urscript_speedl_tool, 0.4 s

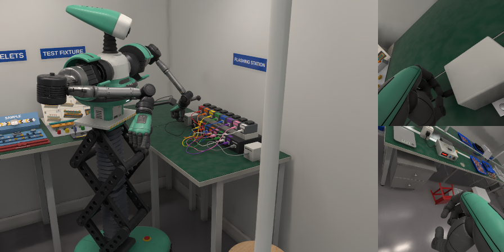R -156 513 1216, 0 100 0, -12 0 -99, 8, tips 17 30 106, 18 64 108, 6 43 74, -10 40 66, -21 39 60. L -63 735 2233, -2 100 0, 56 1 -83, 0, tips 14 -42 106, 18 -55 109, 7 -45 63, -10 -43 56, -22 -42 51. Base. Camera 763, 0 32 95, 100 0 0

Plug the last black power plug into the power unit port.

speedl(in_tool([0.000, 0.000, 0.000, 0.00, 0.00, 0.00]), a=5) # right
rq_move(232) # right
set_thumb([0.000, 0.000, 0.000]) # right
set_index([0.000, 0.000, 0.000]) # right
set_middle([0.000, 0.000, 0.000]) # right
set_ring([0.000, 0.000, 0.000]) # right
set_little([0.000, 0.000, 0.000]) # right
speedl(in_tool([-0.008, 0.000, -0.002, 0.00, 0.00, 0.00]), a=5) # left
rq_move(255) # left
set_thumb([0.000, 0.000, 0.000]) # left
set_index([0.000, 0.000, 0.000]) # left
set_middle([0.000, 0.000, 0.000]) # left
set_ring([0.000, 0.000, 0.000]) # left
set_little([0.000, 0.000, 0.000]) # left
set_base([0.000, 0.000, 0.000])
